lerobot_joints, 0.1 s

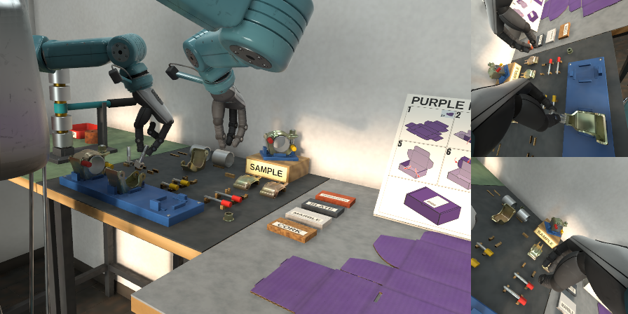R joints 60 42 -77 103 31 -69 67, 518 -179 145, 0 1 -100, 100 0 0, 17, tips 15 31 124, 21 63 125, 4 63 125. L joints 54 11 -70 87 42 -79 21, 437 -8 111, -19 24 -95, -67 67 30, 0, tips 18 -36 124, 18 -56 126, 6 -45 63. Torso joints 400. Base. Camera -181 -681 335, 80 55 -25, 57 -82 6
{"right_j1.pos": 60.4, "right_j2.pos": 41.7, "right_j3.pos": -76.6, "right_j4.pos": 103.0, "right_j5.pos": 30.8, "right_j6.pos": -68.9, "right_j7.pos": 66.9, "right_grip.pos": 17, "right_thumb_x.pos": 14.6, "right_thumb_y.pos": 31.1, "right_thumb_z.pos": 124.1, "right_index_x.pos": 21.4, "right_index_y.pos": 62.6, "right_index_z.pos": 125.4, "right_middle_x.pos": 4.4, "right_middle_y.pos": 62.9, "right_middle_z.pos": 125.4, "left_j1.pos": 54.1, "left_j2.pos": 11.2, "left_j3.pos": -69.9, "left_j4.pos": 86.9, "left_j5.pos": 41.7, "left_j6.pos": -79.2, "left_j7.pos": 20.6, "left_grip.pos": 0, "left_thumb_x.pos": 17.6, "left_thumb_y.pos": -36.2, "left_thumb_z.pos": 124.0, "left_index_x.pos": 18.1, "left_index_y.pos": -56.1, "left_index_z.pos": 126.0, "left_middle_x.pos": 6.1, "left_middle_y.pos": -45.1, "left_middle_z.pos": 63.0, "t1.pos": 399.7, "forward.pos": 0.0, "left.pos": 0.0, "turn_left.pos": 0.0}

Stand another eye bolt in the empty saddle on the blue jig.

{"right_j1.pos": 60.4, "right_j2.pos": 41.7, "right_j3.pos": -76.6, "right_j4.pos": 103.0, "right_j5.pos": 30.8, "right_j6.pos": -68.9, "right_j7.pos": 66.9, "right_grip.pos": 18, "right_thumb_x.pos": 14.7, "right_thumb_y.pos": 31.0, "right_thumb_z.pos": 124.1, "right_index_x.pos": 21.4, "right_index_y.pos": 63.4, "right_index_z.pos": 125.1, "right_middle_x.pos": 4.4, "right_middle_y.pos": 62.9, "right_middle_z.pos": 125.4, "left_j1.pos": 52.4, "left_j2.pos": 12.7, "left_j3.pos": -70.1, "left_j4.pos": 88.4, "left_j5.pos": 39.6, "left_j6.pos": -76.6, "left_j7.pos": 21.4, "left_grip.pos": 0, "left_thumb_x.pos": 19.5, "left_thumb_y.pos": -51.9, "left_thumb_z.pos": 118.3, "left_index_x.pos": 19.4, "left_index_y.pos": -38.8, "left_index_z.pos": 118.9, "left_middle_x.pos": 6.1, "left_middle_y.pos": -45.2, "left_middle_z.pos": 63.0, "t1.pos": 399.6, "forward.pos": 0.0, "left.pos": -0.1, "turn_left.pos": 0.0}
